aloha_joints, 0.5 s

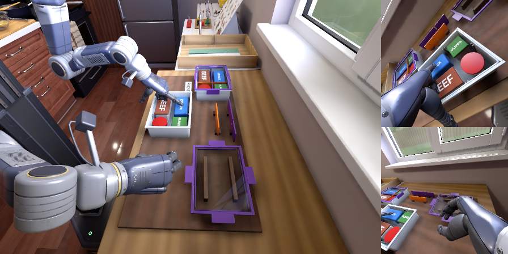R joints 75 4 -48 101 54 -82 -8, 440 -191 146, 0 71 -71, 100 0 0, 20, tips 15 29 125, 23 64 125, 6 64 125, -10 40 66, -22 39 60. L joints 17 -9 -35 110 -20 -82 15, 360 137 57, -22 13 -97, -98 -3 22, 96, tips 11 18 120, 21 -145 94, 6 -43 74, -10 -40 66, -22 -39 60. Torso joints 731. Base. Camera 528 -445 513, -4 70 -71, 100 3 -3
[0.292, -0.154, -0.618, 1.923, -0.341, -1.423, 0.263, 1.00, 0.011, 0.018, 0.120, 0.021, -0.145, 0.094, 0.006, -0.043, 0.074, -0.010, -0.040, 0.066, -0.022, -0.039, 0.060, 1.300, 0.070, -0.830, 1.767, 0.949, -1.423, -0.133, 0.21, 0.015, 0.029, 0.125, 0.023, 0.064, 0.125, 0.006, 0.064, 0.125, -0.010, 0.040, 0.066, -0.022, 0.039, 0.060, 0.731, 0.000, 0.000, 0.000]

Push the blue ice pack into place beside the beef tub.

[0.286, -0.137, -0.631, 1.902, -0.328, -1.446, 0.272, 0.99, 0.011, 0.018, 0.120, 0.025, -0.139, 0.102, 0.006, -0.043, 0.073, -0.010, -0.040, 0.065, -0.021, -0.039, 0.060, 1.300, 0.072, -0.831, 1.766, 0.951, -1.422, -0.132, 0.21, 0.015, 0.030, 0.124, 0.024, 0.065, 0.125, 0.006, 0.064, 0.125, -0.010, 0.040, 0.066, -0.022, 0.039, 0.060, 0.731, 0.000, 0.000, 0.000]
